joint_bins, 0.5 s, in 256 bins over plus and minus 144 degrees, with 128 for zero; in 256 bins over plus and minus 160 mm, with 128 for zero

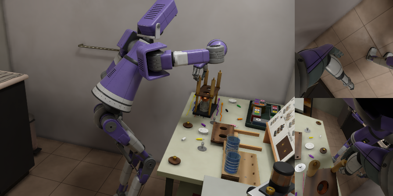R joints 129 28 -98 89 130 -109 -123, 422 -106 1011, 0 0 -100, -99 -14 0, 24, tips 15 27 125, 23 67 125, 7 66 126, -10 40 66. L joints -5 24 13 64 44 -59 20, 17 366 485, -53 -61 -59, -30 -52 80, 96, tips 15 12 123, 21 -106 124, 4 -106 125, -13 -107 122. Torso joints 405. Base. Camera -553 -1482 1512, 38 85 -37, 92 -39 5

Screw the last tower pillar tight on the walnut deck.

128 129 128 128 129 129 130 9 129 136 126 128 124 127 127 123 126 128 128 126 128 128 128 128 128 128 128 255 128 128 128 128 128 128 128 128 128 128 128 128 129 128 128 128
